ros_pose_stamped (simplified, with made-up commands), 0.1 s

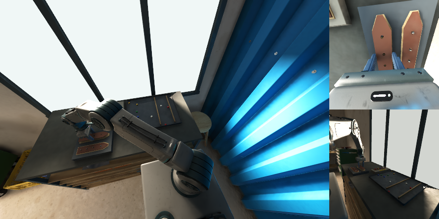R 462 539 59, 0 0 -100, -100 2 0, 45. Base. Camera -2 132 769, 62 -15 -77, -24 -97 0
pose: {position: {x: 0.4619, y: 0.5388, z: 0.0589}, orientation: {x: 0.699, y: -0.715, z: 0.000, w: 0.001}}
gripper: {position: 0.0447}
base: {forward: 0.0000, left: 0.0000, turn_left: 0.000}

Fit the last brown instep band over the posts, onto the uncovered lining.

pose: {position: {x: 0.4617, y: 0.5381, z: 0.0526}, orientation: {x: 0.699, y: -0.715, z: 0.000, w: 0.001}}
gripper: {position: 0.0349}
